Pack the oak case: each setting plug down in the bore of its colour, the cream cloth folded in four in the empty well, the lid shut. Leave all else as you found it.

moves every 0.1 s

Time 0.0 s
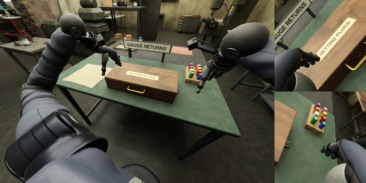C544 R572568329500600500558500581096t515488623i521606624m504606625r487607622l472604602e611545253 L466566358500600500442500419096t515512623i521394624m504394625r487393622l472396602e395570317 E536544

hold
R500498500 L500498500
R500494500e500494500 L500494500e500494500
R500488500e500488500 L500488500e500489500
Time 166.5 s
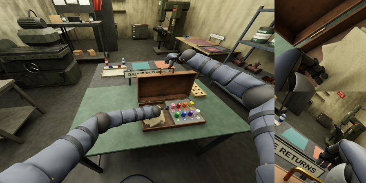C542 R558582412495590542488457590035t515522624i521572626m504572625r487572622l473574609e604558301 L523667359500600502530502405028t514490624i524445625m506449626r490460566l479461559e458600303 E500542

Li500505500m500505499
Li500505500
Li500505499
Lt501492500i500503499m500499500
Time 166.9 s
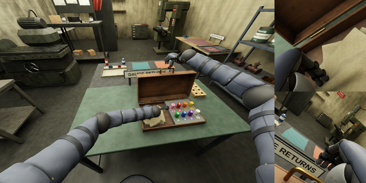C542 R558582412495590542488457590035t515522624i521572626m504572625r487572622l473574609e604558301 L523667359500600502530502405023t514490624i524451625m506453625r490460566l479461559e458600303 E500542

Lt501487499i499502499m500502499r500500499
Lt502482499i499503499m500504498r500500497l500500497
Lt502482498m500505498l501500497
Li499504499r500500497
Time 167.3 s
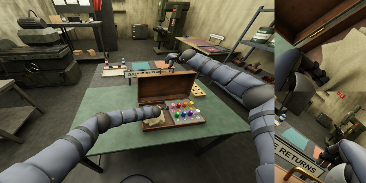C542 R558582412495590542488457590035t515522624i521572626m504572625r487572622l473574609e604558301 L523667359500600502530502405014t514482624i523453624m507454624r490460563l479461557e458600303 E500542

Lt502486498r500500497l501499498
Li499505498r500500497l501499498
Lt501487498r500500497l500500498
Lt501487498r500500497l500500498
Ll500500498
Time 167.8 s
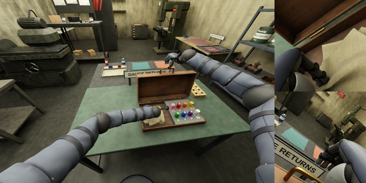C542 R558582412495590542488457590035t515522624i521572626m504572625r487572622l473574609e604558301 L523667359500600502530502405011t514480624i524454624m507454624r491460559l479460553e458600303 E500542

Lt501487499r500499498l500499498
hold
Lt502485498i498505498m499505498r499499499l500499499
L498503502t502484497r499499499l500499499
L498502502t502484497
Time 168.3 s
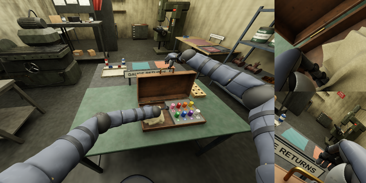C542 R558582412495590542488457590035t515522624i521572626m504572625r487572622l473574609e604558301 L523667359500600502530502405004t515475624i523456623m507455625r490459557l478459552e458600303 E500542

Lr500499499
L498502501r500498499
Lm498505497
L498499501
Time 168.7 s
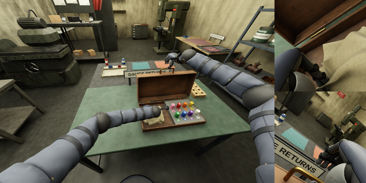C542 R558582412495590542488457590035t515522624i521572626m504572625r487572622l473574609e604558301 L523667359499600502530502405003t516473624i523456624m507455625r490457556l478458551e458600303 E500542

L498490501
L499481501
L500476500
L500476499e495489507
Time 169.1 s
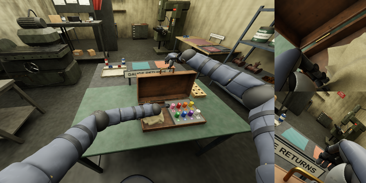C542 R558582412495590542488457590035t515522624i521572626m504572625r487572622l473574609e604558300 L522660359499600503531503405003t516473624i523456624m506455625r490457556l478458551e456598304 E500542

L500477500e496488507
L500481500
L500490500
hold
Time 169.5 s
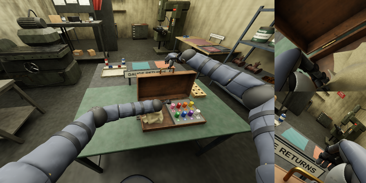C542 R558582412495590542488457590035t515522624i521572626m504572625r487572622l473574609e604558300 L522652359499600503531503405003t516473624i523456624m506455625r490457556l478458551e454594306 E500542

L500500500
hold
L499494499
L498482499
L496470499
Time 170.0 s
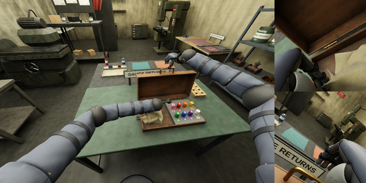C542 R558582412495590542488457590035t515522624i521572626m504572625r487572622l473574609e604558300 L522649359499600503530503405003t516473624i523456624m506455625r490457556l478458551e453593307 E500542

L494463499
L493462498e490482508
L491462497e488481508
L487464495e484483507
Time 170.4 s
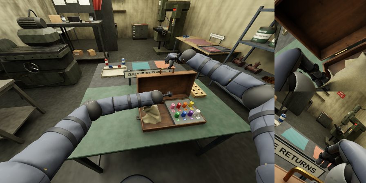C542 R558583412495590542488457590035t515522624i521572626m504572625r487572622l473574609e604558300 L519635358499600503530503405003t516473624i523456624m506455625r490457556l478458551e448586310 E500542

L483466493499502500500
L479468492499505500500
L475471491499506500500
L473474490498506500500
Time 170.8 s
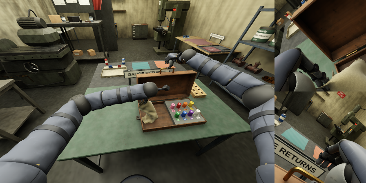C542 R558582412494590542488457590035t515522624i521572626m504572625r487572622l473574609e604558300 L510618354500600502525502403003t516473624i523456624m506455625r490457556l478458551e437580312 E500542

L472475489498506500500
L472476489499506500500
L473478489499506500500
L478482491499505500500
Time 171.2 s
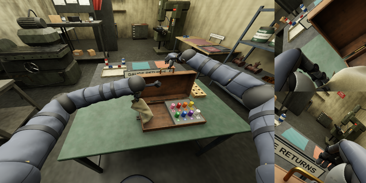C542 R558582412494590542488457590035t515522624i521572626m504572625r487572622l473574609e604558300 L499609350500600501517501401002t516473624i523456624m506455625r490457556l478458551e423577310 E500542

L489490496e487493498
Le497496500
hold
L501501500
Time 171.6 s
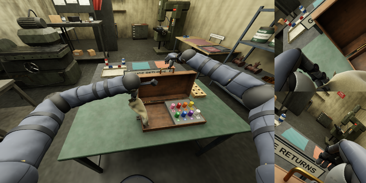C542 R558582412495590542488457590035t515522624i521572626m504572625r487572622l473574609e604558300 L495605349500600500513500401002t516473624i523456624m506455625r490457556l478458551e420575310 E500542

hold
hold
L499500499
hold
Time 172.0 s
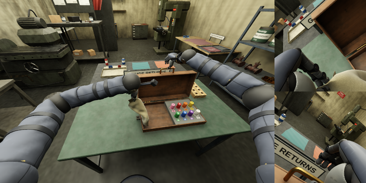C542 R558583412495590542488457590035t515522624i521572626m504572625r487572622l473574609e604558300 L495605348500600500514500401002t516473624i523456624m506455625r490457556l478458551e420575310 E500542

hold
hold
hold
hold
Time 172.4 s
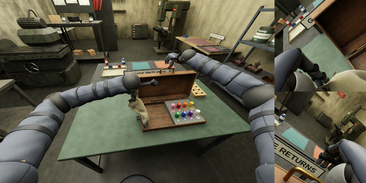C542 R558583412495590542488457590035t515522624i521572626m504572625r487572622l473574609e604558300 L495605348500600500514500401002t516473624i523456624m506455625r490457556l478458551e420575310 E500542

hold
hold
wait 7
R502494485 L487510497
R504489470t500496500i500504500m500503500r500504500l500504500e523494482 L473522494
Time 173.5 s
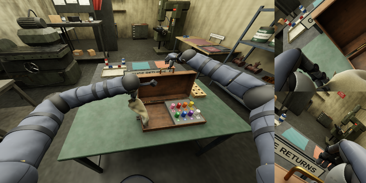C542 R558582409494591542488457590035t515522624i521572626m504572625r487572622l473574609e606558298 L492607348500600500514500401002t516473624i523456624m506455625r490457556l478458551e418576308 E500542

R502491463499497500500t500488500i500512500m500512500r500512500l500512500e526492478 L467526492
R499498462497492499500t500487500i500513500m500512500r500512500l500513500e524496478 L467525492
R497507463494485497500 L467526493
R495516465492479496500i500503500l500502500 L468528494
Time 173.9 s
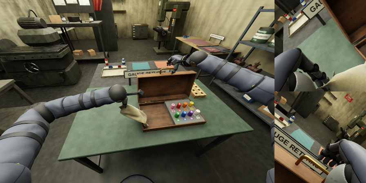C542 R558581393492592538476461589060t515510624i521585626m504584625r487585622l472588609e617556290 L478619345500600501514501401002t516473624i523456624m506455625r490457556l478458551e404582301 E500542

R493520465491477496500 L468528494
R491521464491476496500 L467527494e470504476
R488521463491475496500 L466526494
R485522463491475496500 L467525494
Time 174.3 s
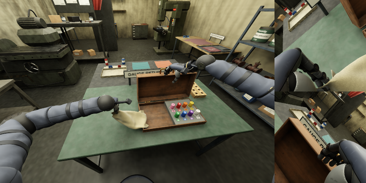C542 R554590377487597522444475579062t515508624i521585626m504585625r487585622l472588609e621558284 L464631342500600500514500401002t516473624i523456624m506455625r490457556l478458551e390584290 E500542

R481525465492477496500 L466525494500499500500
R476527467494479496500 L466526495
R470527470495480495500e495506506 L465525496500498500500
R466527473496482495500e489505513 L464524497500497500500
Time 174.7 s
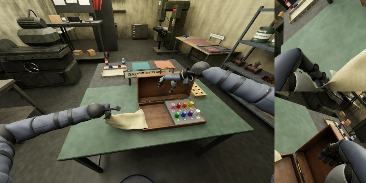C542 R544601362489599509420486558062t515508624i521585626m504585625r487585622l472588609e621561285 L449642340500600500515500401002t516473624i523456624m506455625r490457556l478458551e380585278 E500542

R463527476497484495500e487506515 L464523497500497500500
R462528477497485496500 L464522498500497500500e485494479
R463527478497485496500 L464522498e487492480
R463527478498485496500 L465522498500498500500e489493481
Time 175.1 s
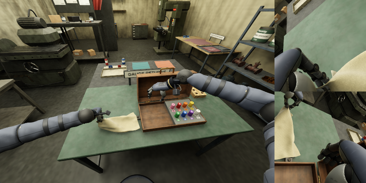C542 R528613352495600503407494538062t515508624i521585626m504585625r487585622l472588609e614564292 L433652339500600500519500402002t516473624i523456624m506455625r490457556l478458551e374583268 E500542

R465526479498486496500 L466523497500497500500
R469522481498488496500 L469520497
R481514489499493498500 L481512498500499500500
R494504496 L494503499500499500500
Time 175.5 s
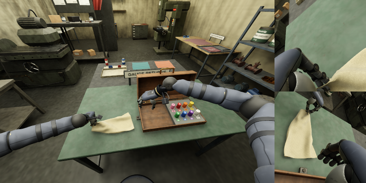C542 R516623344500600500402500522062t515508624i521585626m504585625r487585622l472588609e606568298 L421660338500600500522500402002t516473624i523456624m506455625r490457556l478458551e371582262 E500542

L500499500
hold
hold
hold
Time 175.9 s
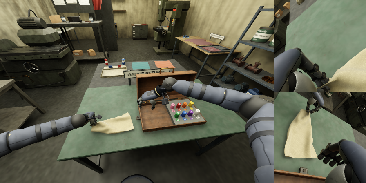C542 R515623344500600500402500521062t515508624i521585626m504585625r487585622l472588609e606568298 L420660338500600500522500403002t516473624i523456624m506455625r490457556l478458551e370582262 E500542

L500500501
hold
hold
hold
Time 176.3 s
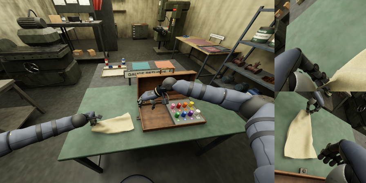C542 R516623344500600500402500521062t515508624i521585626m504585625r487585622l472588609e606568298 L421661338500600500522500403002t516473624i523456624m506455625r490457556l478458551e371582262 E500542

hold
hold
R486508507500507500500t500509500i500492500m500491500r500492500l500492500 L496498511504502501500
R473517513500515500500t500512500i500489500m500489500r500489500l500489500 L492496522509504502500
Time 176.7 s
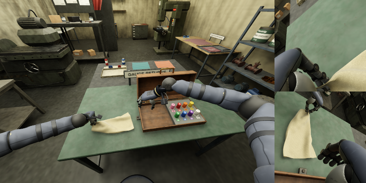C542 R515623344500600501403500523061t515509624i521585626m504584625r487585622l472587610e604568300 L420660339500600501522501402002t516473624i523456624m506455625r490457556l478458551e371582263 E500542

R466523516500519500500t500501500i500497500m501500500r500494500l500495499 L489495526511505502500
R463524518500521500500t500505499i500499499m500499499r500495500l500496499 L488496526511504501500
R461524518500521500500t500502500i500496500m500496500l500498500 L490501520509503501500
R463524517500522500500t500504500i500495500m500495500 L494507511506503501500
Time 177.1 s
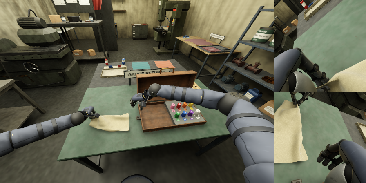C542 R498635352500600499415500553044t515518624i521577625m504577625r487574622l472577609e590572307 L415659351497598517515518403002t516473624i523456624m506455625r490457556l478458551e372583262 E500542

R467525514501524500500t500501500i500499500m501500500 L498511501
R470526512501526500500t500507499i500497499m500499499 L500514492500500500500
R474528508501528500500t500501500i500498500m500499500 L501514486498500500500
R479528505501528500500t500505500i500496500m500497500 L501512483497500500500
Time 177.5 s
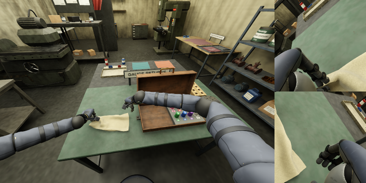C542 R485646357500600499441501581036t515523624i521572625m504574625r487574622l472576609e573582310 L415665349497598518513519403002t516472624i523456624m506455625r490457556l478458551e372586261 E500542

R483526502501527500500t500498501i500501501m500499501 L502511482496500499500e498498497
R488523500501524500500i500502500 L503510483496500499500m500504497e498498498
R494514500501515500500i500502500 L501506490t499494499i501495502m500496500r500501502l500501501
R498504500 Lt499504500i503481503m500484501r500501504l500501503
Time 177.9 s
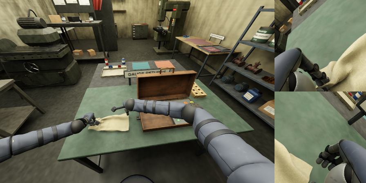C542 R480655358500600499470501596037t515521625i521573625m504573626r487574622l472576609e562590309 L415668343498599514514514402003t516472624i523455624m507453625r490457556l478459551e371585260 E500542

R500500500501501500500 Lt499511501i502472502m501474502r500503507l501503506
L501500500t499513501i501475501m500474500r500502507l501502507
Lt499508500i499484499m500484499
Lt500504500i498493499
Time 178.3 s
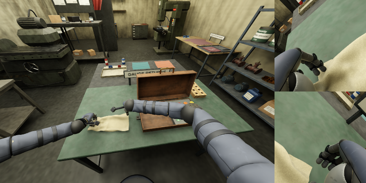C542 R479656358500600500471500596038t515521625i521573625m504573626r487574622l472576609e562590308 L415668343498599514514514402041t515482624i525426626m507425625r490460565l479461559e371585260 E500542

Lt500503500r500500502
Lr500500501
hold
L500498500
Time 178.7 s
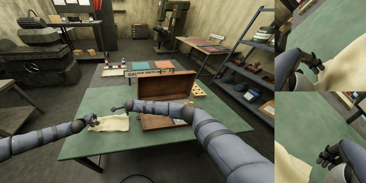C542 R479656358500600500471500596038t515521625i521573625m504573626r487574622l472576609e562590308 L415668343498599514514514402045t515483624i524423626m507423625r490460566l479461559e371585260 E500542

L500486501496500500500
L499473502493500499500
L499467502491500499500t500499500
L501469501491500499500
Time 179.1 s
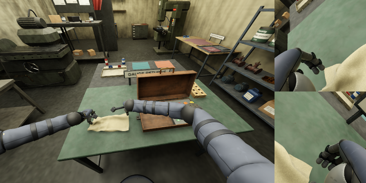C542 R479656358500600500471500596038t515521625i521573625m504573626r487574622l472576609e562590308 L415657343499600503514503401046t515484624i524423626m507423625r490460566l479461559e370579260 E500542

L501481500
L500494500
hold
hold
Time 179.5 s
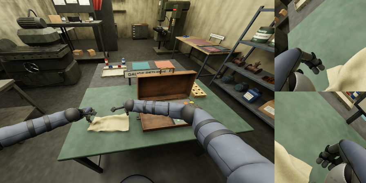C542 R479656358500600500471500596038t515521625i521573625m504573626r487574622l472576609e562590308 L415654343500600500514501401045t515483624i524423626m507423625r490460566l479461559e369577261 E500542

R495509498501507500500
R490519496502513500500e479511495
R491521496502511500500
R494517498501506500500
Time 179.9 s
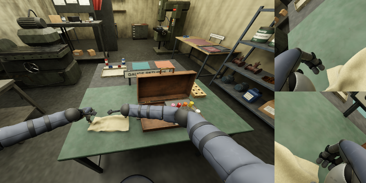C542 R476662357500600502484498599038t515521625i521573625m504573626r487574622l472576609e555594307 L415654343500600501514501401045t515483624i524423626m507423625r490460566l479461559e369577261 E500542

R498516499
R500515499
R501514500
R500513500
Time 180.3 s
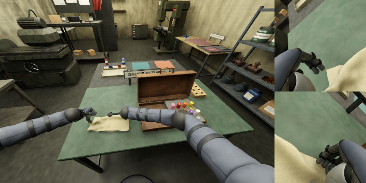C542 R476669357500600502486498599038t515521625i521573625m504573626r487574622l472576609e553598305 L415654343500600500514501401045t515483624i524423626m507423625r490460566l479461559e369577261 E500542

R500508500
R501505499500501500500
Rt501505500i500495500m500494500r500494500l500495500
Rt501505500 L500500501499500500500
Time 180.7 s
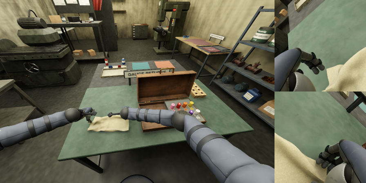C542 R475670357500600502486498599033t514522624i521571625m504570626r487570622l472573609e552599305 L415654343500600500514500401045t515483624i524423626m507423625r490460566l479461559e369577261 E500542

Rt501505500i500495500m500494499r500494499l500495500
Rt501505500i500495500m500494499r500494499l500495500
Rt501505500i500495500m500494500r500494500l500495500 L500501501
Rt501505500i500495500l500495500
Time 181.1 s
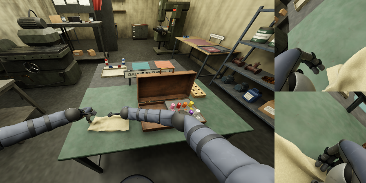C542 R475670357500600502486498599023t514525625i521564625m504563625r487563622l472567609e552599305 L415654343500600500514500401045t515483624i524423626m507423625r490460566l479461559e369577261 E500542

Rt501506500i500495500m500495500r500495500l500495500
Rt501506500i500495500m500494500r500495500l500494500
Rt501506500i500494500r500495500l500494500
Rt501506500i500494500m500495500r500495500l500494500
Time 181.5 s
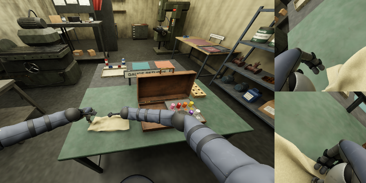C542 R475670357500600502486498599012t514530625i521558626m504557626r487557622l472560609e552599305 L415654343500600500514500401045t515483624i524423626m507423625r490460566l479461559e369577261 E500542

Rt501507500i500494500m500494500r500494500l501494500
Rt501505500i500494500m500494500r500494500l501494500
Rt501501499i500493499m500493499r500494500l500494500
Rt501501499i500492498m500492499r500495500l500494500
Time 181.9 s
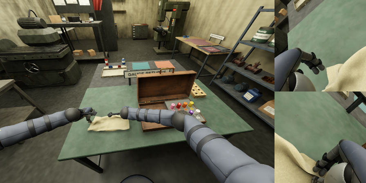C542 R475669357499600503486497599007t514530625i521552626m504552627r487549622l472552610e552599305 L415654343500600500514500401045t515483624i524423626m507423625r490460566l479461559e369577261 E500542

Rt501510498i500496498m500497498
Rt502515497i499496498m500498498
Rt502518496i499496498m501498498
hold
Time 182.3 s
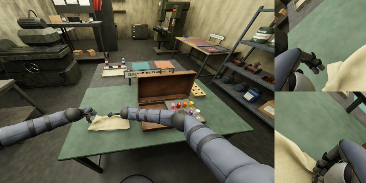C542 R475670357500600503486497599002t515535625i521551625m504552626r487547622l472549610e552599305 L415654343500600500514500401045t515483624i524423626m507423625r490460566l479461559e369577261 E500542

hold
Ri500494498
hold
Rm500495498
hold
R501497500t501515495i499493497 L498500501t500508500i500492500m500491500
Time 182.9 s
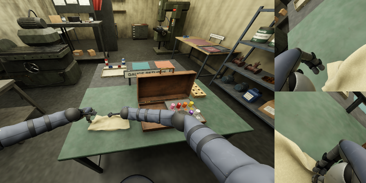C542 R475670357500600503486497599002t515535625i521551625m505552626r487547622l472549610e552599305 L415654343500600500514500401045t515483624i524423626m507423625r490460566l479461559e369577261 E500542

R501483500t502516495m500495497e506490506 L494498500
R500469501e507483509 L491495499
R498461501e506481509 L489494498
R495459501e501481509 L488494498
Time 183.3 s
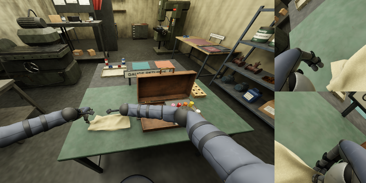C542 R475658357500600503487497599001t515536625i521552626m504552626r487547622l472549610e555593307 L412653342500600500514500401061t515491624i524415626m507414625r490460566l479461559e368575258 E500542

R493459502501500500500 L486494498
R490458504502500500500 L486494498
R486456505503500500500 L486494498
R484455506504500500500e488477507 L486493498
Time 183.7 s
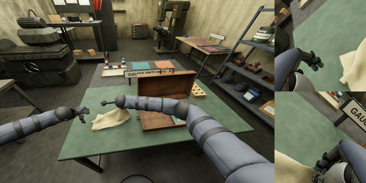C542 R471639359499600506487494599001t515536625i521552626m504552626r487547622l472549610e553585310 L406650341500600500514500401061t515491624i524415626m507414625r490460566l479461559e366572255 E500542

R483455506504500501500e488477506 L486493498
R482455506504500501500e485477505 L486493498
R482455507503500500500e482475504 L486494498
R481454507503500500500 L486494498
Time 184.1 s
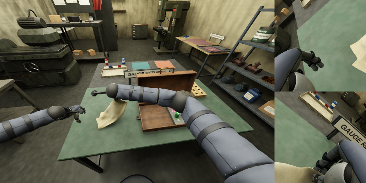C542 R463619362499599511487489598001t515536625i521552626m504552626r487547622l472549610e546574313 L399647340500600500514500401061t515491624i524415626m507414625r490460566l479461559e364569251 E500542

R482455506504500501500e483471502 L486493498
R482455506504499501500e484466501 L486493498
R483455507504500500500e481465499 L487494498
R482455506504500501500e479463497 L488495498
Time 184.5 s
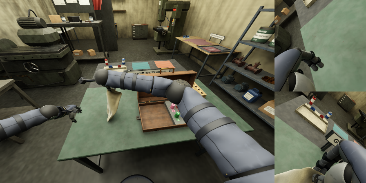C542 R456602365498599516486484598001t515536625i521552626m504552626r487547622l472549610e538560313 L394645340500600500514500401061t515491624i524415626m507414625r490460566l479461559e364567248 E500542

R482456506504500501500e482466494 L490495498
R487466505 L493497499
R495485502501500500500
hold
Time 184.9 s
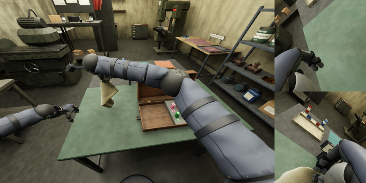C542 R449585367497598520487479597001t515536625i521552626m504552626r487547622l472549610e532549311 L390642339500600500514500401061t515491624i524415626m507414625r490460566l479461559e363565246 E500542

hold
R501501500 L501500500
hold
hold
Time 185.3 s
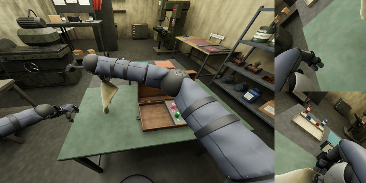C542 R449585367497598521487479597001t515536625i521552626m504552626r487547622l472549610e532550311 L390642339500600500514500401061t515491624i524415626m507414625r490460566l479461559e363565246 E500542

L500500499
hold
hold
hold
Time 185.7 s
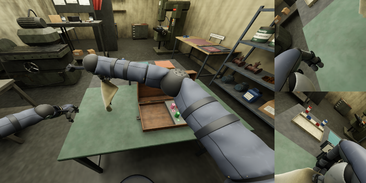C542 R449585367497598521487479597001t515536625i521552626m504552626r487547622l472549610e532550311 L390642339500600500514500401061t515491624i524415626m507414625r490460566l479461559e363565246 E500542

R500500499
hold
hold
hold
